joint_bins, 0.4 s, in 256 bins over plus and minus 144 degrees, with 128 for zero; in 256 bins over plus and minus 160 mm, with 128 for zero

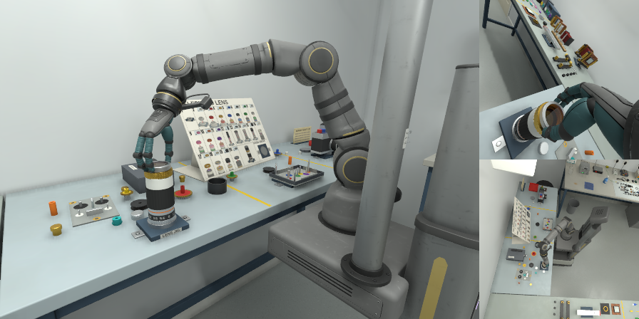R joints -32 20 22 82 27 64 -71, 291 413 154, 0 -1 -100, -39 92 -1, 45, tips 12 9 105, 21 66 105, 6 68 106. Torso joints 461. Base. Camera -223 624 314, 73 -63 -27, -65 -76 2

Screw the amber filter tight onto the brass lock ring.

118 119 123 139 104 112 181 97 129 128 128 128 128 128 128 128 128 128 128 128 128
